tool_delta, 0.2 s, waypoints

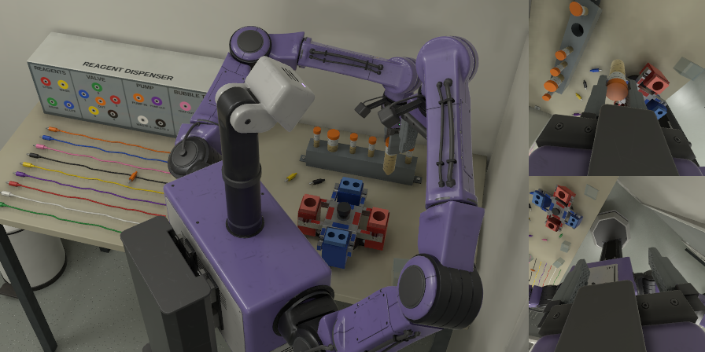R 255 854 837, 0 100 0, 50 0 -86, 94. L 281 1184 1227, 1 100 1, 11 1 -99, 31. Base. Camera 1414, -2 72 69, 100 2 0

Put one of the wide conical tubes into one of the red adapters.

R500500500 L471576492499499500492 B500500500
